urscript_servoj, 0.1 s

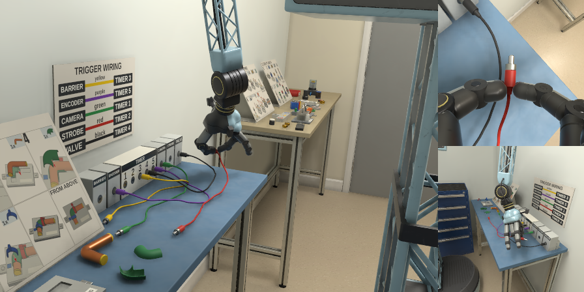R joints 34 76 -13 106 0 -28 101, 486 -507 944, 23 -43 -87, -74 -66 13, 7, tips 0 -17 158, 30 104 172, 0 13 161, -30 104 171. Torso joints 915. Camera 48 921 1350, 28 -93 -25, -95 -30 6
servoj([0.6004, 1.3244, -0.2311, 1.8515, 0.0079, -0.4859, 1.7641])
rq_move(244)
set_thumb([0.000, -0.017, 0.158])
set_index([0.030, 0.104, 0.172])
set_middle([0.000, 0.013, 0.161])
set_ring([-0.030, 0.104, 0.171])
set_torso([0.915])

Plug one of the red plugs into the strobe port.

servoj([0.6721, 1.3313, -0.1856, 1.8240, -0.2194, -0.5326, 1.6767])
rq_move(255)
set_thumb([0.000, -0.004, 0.150])
set_index([0.030, 0.104, 0.171])
set_middle([0.000, -0.008, 0.148])
set_ring([-0.030, 0.104, 0.172])
